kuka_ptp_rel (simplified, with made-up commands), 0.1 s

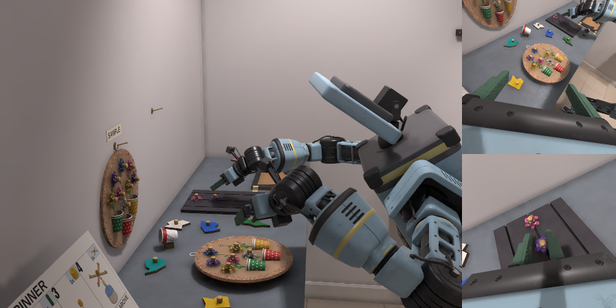R joints 107 56 -76 86 -141 56 58, 725 -434 852, 76 -22 -62, -27 -96 0, 27. L joints 65 82 -2 113 123 -72 151, 465 341 1049, 40 -71 -58, -86 -50 1, 110. Torso joints 306. Base. Camera 352 1472 1506, 16 -95 -26, -99 -16 -1

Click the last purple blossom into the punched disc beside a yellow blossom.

R: PTP_REL {A1 -0.44, A2 -0.08, A3 -0.06, A4 -0.26, A5 -0.36, A6 -0.46, A7 0.26}
L: PTP_REL {A1 0.15, A2 -0.05, A3 -0.11, A4 0.02, A5 -0.06, A6 -0.03, A7 0.07}
